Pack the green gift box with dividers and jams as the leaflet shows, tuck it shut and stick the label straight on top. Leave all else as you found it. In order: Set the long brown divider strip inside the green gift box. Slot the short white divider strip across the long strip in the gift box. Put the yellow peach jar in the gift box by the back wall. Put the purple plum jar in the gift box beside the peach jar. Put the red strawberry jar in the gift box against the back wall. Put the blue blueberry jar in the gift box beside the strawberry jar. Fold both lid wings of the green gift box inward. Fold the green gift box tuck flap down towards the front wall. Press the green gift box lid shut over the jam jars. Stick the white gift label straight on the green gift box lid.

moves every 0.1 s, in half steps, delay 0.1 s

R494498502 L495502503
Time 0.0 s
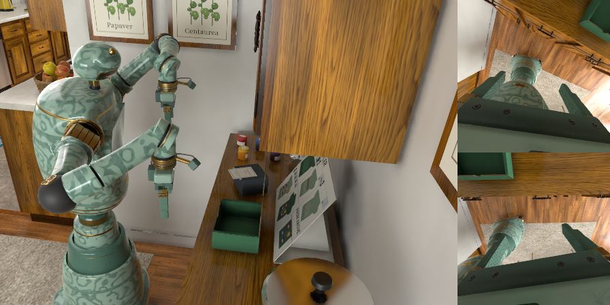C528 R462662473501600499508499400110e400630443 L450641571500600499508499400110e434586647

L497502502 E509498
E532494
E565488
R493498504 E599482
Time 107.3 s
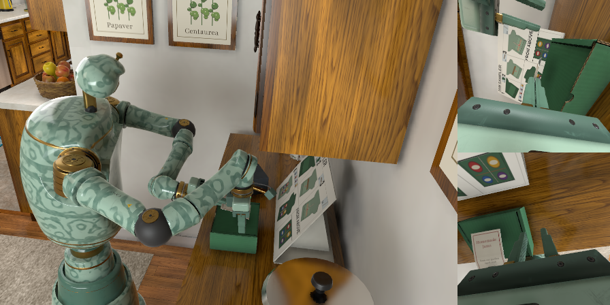C528 R519683475507600502491502400029e457645429 L505683508598518489482598503000e457652583

R509508591 L504544502498500499500
R509510600497502501500 L498542504
R506518592 L493534501
R505528576 L491526500e499504493
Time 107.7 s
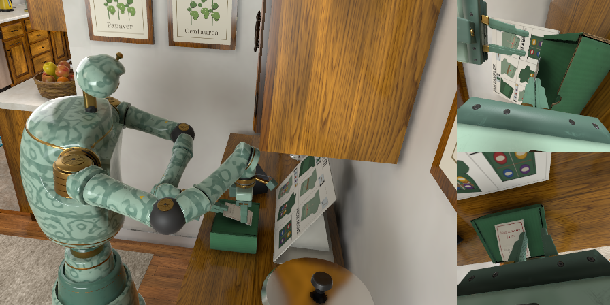C528 R521685493505600500490500400029e464645442 L507691508598517490483598502000e456656582

R501536549 L491516500e501496494
R498540528
R497540516
R497534512
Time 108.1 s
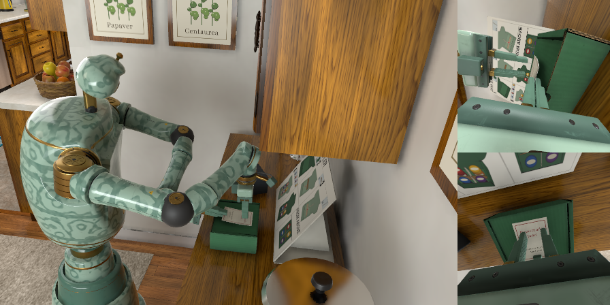C528 R523692504505600499490500401029e467648451 L506694508598517489483598502000e456658581

R496520507
R496508503
hold
R496506500500500500503
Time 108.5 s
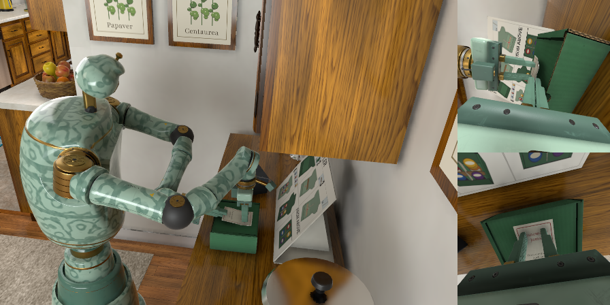C528 R523696506505600499490500401028e468651453 L506694508598517489483598502000e456657581

R496506500500500500503
R496506500500500500503
R496504500500500500503
R496502500500500500503
hold
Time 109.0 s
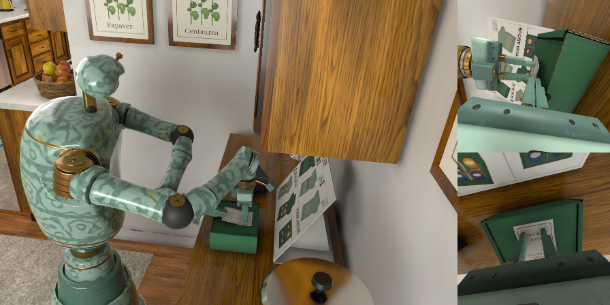C528 R523696506505600499490500400030e468651453 L506694508598518489483598502000e456658581

hold
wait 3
L496494500500498500513
L496486500500498500518
L495488502
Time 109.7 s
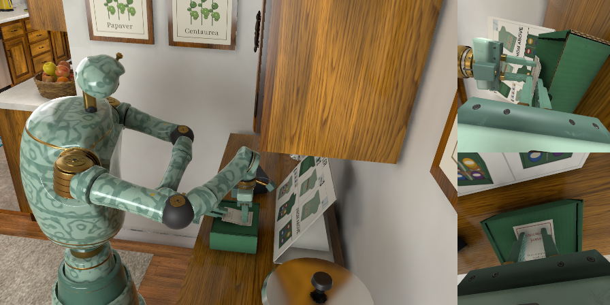C528 R523696506505600499490500400031e468651453 L506693508598517490483599501017e456657581

L493498501
L481498502501500507500
L468494502502500514500
L464492505503500517500
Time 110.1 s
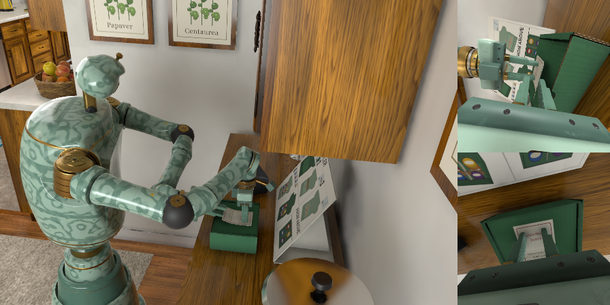C528 R523696506505600499490500400031e468651453 L504692508597521490479598502018e456657582

L466494506503498517500e505484509
L477496502501498512500
hold
hold
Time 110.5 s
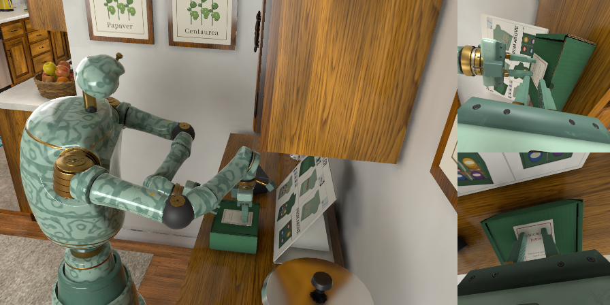C528 R523696506505600499490500400031e468651453 L499690509595531490469595503018e456656583

hold
L507504499501500507490
L519508498502500514482
L522512500503500517500
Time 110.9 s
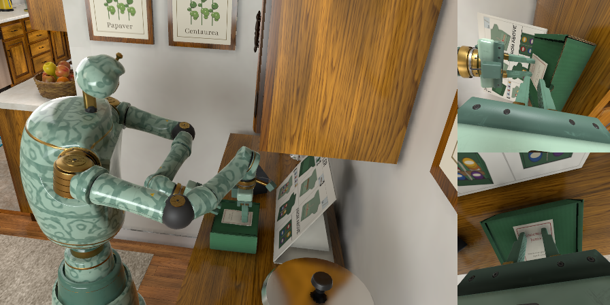C528 R523696506505600499490499400031e468651453 L501690509594534490466594503001e456655583

L518518500502500514500
L511522501
L504524500501500503500
L500516500
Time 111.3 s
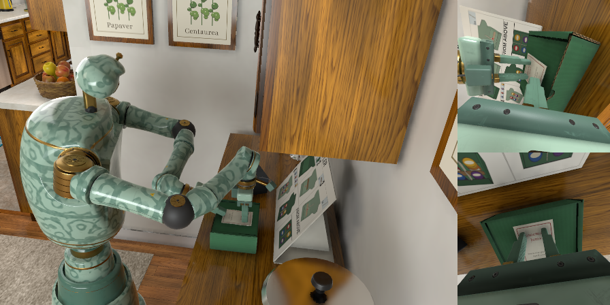C528 R523696506505600499490499400031e468651453 L505694509591541491459591505000e457653583

L496508500
hold
hold
hold
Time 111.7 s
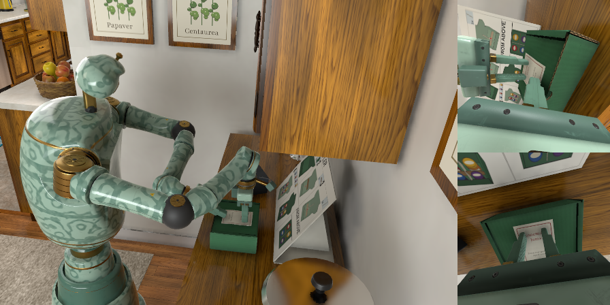C528 R523696506505600499490499400031e468651453 L505695508591541491459591505000e457654583

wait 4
R490502502
R479502503
R470502503
R465502503
R465502503
